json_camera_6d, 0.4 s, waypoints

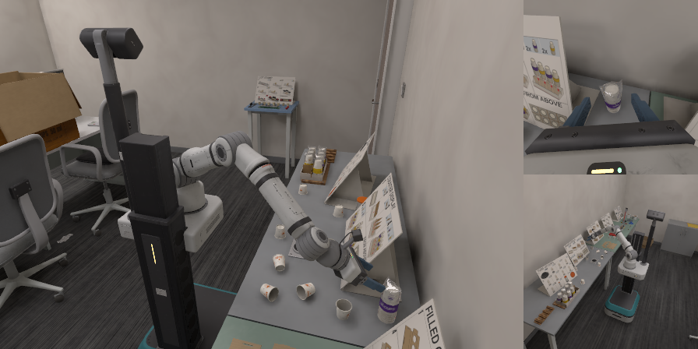R 317 289 914, 82 48 31, 9 43 -90, 74. Base. Camera 1606, -1 -90 -43
{"arm": {"position": [0.317, 0.289, 0.914], "rotation": [0.565, -0.765, -0.308, 0.087, 0.426, -0.901], "gripper": 0.074}, "base": [0.000, 0.000, 0.000]}

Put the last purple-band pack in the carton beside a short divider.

{"arm": {"position": [0.361, 0.324, 0.932], "rotation": [0.565, -0.766, -0.308, 0.085, 0.425, -0.901], "gripper": 0.074}, "base": [0.000, 0.000, 0.000]}
